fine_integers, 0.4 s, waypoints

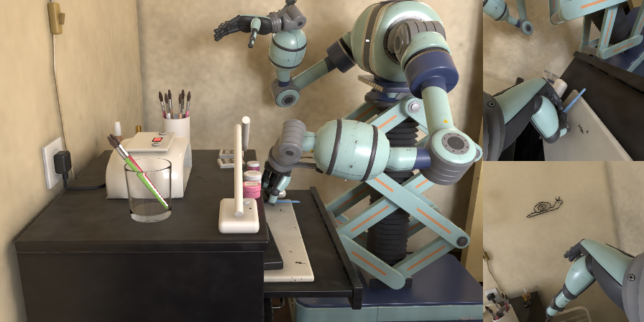R 511 -25 379, 52 67 -53, 85 -42 30, 96, tips 15 -12 123, 21 106 124, 4 106 125, -13 107 122. L 428 370 9, 31 -4 -95, 10 99 0, 0, tips 18 -36 105, 19 -56 106, 7 -43 72, -10 -40 64. Camera 509 1413 439, -1 -96 -29, -100 1 0
51146,-2515,37856,-20374,-15124,-13578,9600,1494,-1201,12307,2112,10563,12425,394,10632,12533,-1255,10667,12163,42755,36952,874,1444,28195,-290,0,1766,-3616,10533,1877,-5627,10622,662,-4335,7206,-998,-4044,6400

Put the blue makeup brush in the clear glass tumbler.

51185,-2459,37822,-20377,-15135,-13580,9600,1492,-1200,12307,2112,10562,12425,393,10631,12533,-1256,10666,12164,42598,37053,1099,1456,28195,-244,25,1795,-3818,10426,1963,-5327,10515,663,-4334,6810,-997,-4044,6003
